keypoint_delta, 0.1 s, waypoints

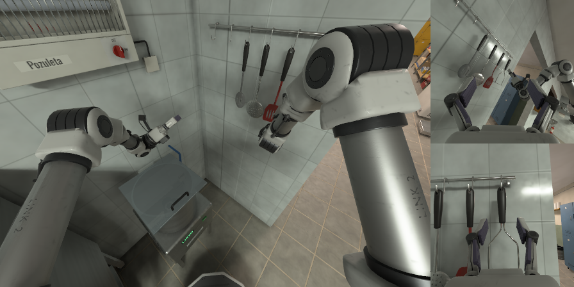R 314 231 523, 55 -52 65, 76 0 -65, 57. L -158 347 532, 79 -52 31, 5 -45 -89, 96. Camera 1628, 0 68 73, 100 0 0

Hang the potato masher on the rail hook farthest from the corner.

R499511469500497498499497497 L500501501500499497501497498
